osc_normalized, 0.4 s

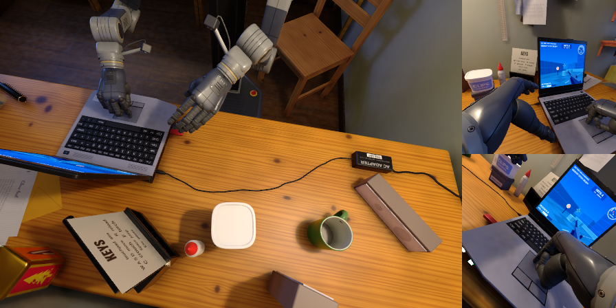R 518 -232 40, 30 6 -95, 93 19 31, 0, tips 21 44 81, 17 47 124, 6 44 74, -10 40 66, -22 38 60. L 543 -33 160, 14 -72 -68, -96 6 -26, 96, tips 15 12 123, 21 -106 124, 4 -106 125, -12 -107 121, -28 -105 102. Base. Camera 854 127 631, -39 -2 -92, -14 99 3

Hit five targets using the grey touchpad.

[-0.025, 0.096, 0.035, 0.000, 0.000, 0.000, 1.00, 0.000, 0.000, 0.000, 0.000, 0.000, 0.000, 0.000, 0.000, 0.000, 0.000, 0.000, 0.000, 0.000, 0.000, 0.000, 0.000, 0.002, 0.000, 0.000, 0.000, 0.000, -1.00, 0.000, 0.000, 0.000, 0.000, 0.000, 0.000, 0.000, 0.000, 0.000, 0.000, 0.000, 0.000, 0.000, 0.000, 0.000, 0.000, 0.000, 0.000]
